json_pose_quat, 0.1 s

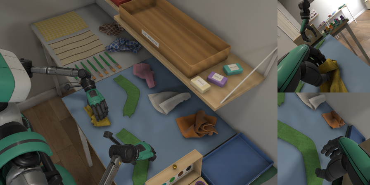R 463 -326 83, 0 0 -100, 99 11 0, 42, tips 15 18 124, 21 75 125, 4 76 125, -13 76 122, -27 78 109. L 437 -4 33, -7 -47 -88, 12 87 -47, 24, tips 15 -27 124, 21 -66 125, 4 -66 125, -13 -66 122, -28 -68 109. Base. Camera 144 -751 1092, 39 54 -75, 82 -58 1
{"right": {"position": [0.463, -0.326, 0.083], "rotation": [0.002, 0.667, 0.745, -0.001], "gripper": 0.042, "thumb": [0.015, 0.018, 0.124], "index": [0.021, 0.075, 0.125], "middle": [0.004, 0.076, 0.125], "ring": [-0.013, 0.076, 0.122], "little": [-0.027, 0.078, 0.109]}, "left": {"position": [0.437, -0.004, 0.033], "rotation": [0.019, -0.068, -0.968, 0.242], "gripper": 0.024, "thumb": [0.015, -0.027, 0.124], "index": [0.021, -0.066, 0.125], "middle": [0.004, -0.066, 0.125], "ring": [-0.013, -0.066, 0.122], "little": [-0.028, -0.068, 0.109]}, "base": [0.000, 0.000, 0.000]}

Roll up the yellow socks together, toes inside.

{"right": {"gripper": 0.043, "index": [0.021, 0.076, 0.125], "middle": [0.004, 0.075, 0.125], "little": [-0.028, 0.078, 0.109]}, "left": {"position": [0.437, 0.000, 0.032], "rotation": [0.015, -0.069, -0.980, 0.185], "gripper": 0.028, "thumb": [0.015, -0.025, 0.124], "index": [0.021, -0.068, 0.125], "middle": [0.004, -0.068, 0.125], "ring": [-0.013, -0.069, 0.122], "little": [-0.028, -0.071, 0.109]}}
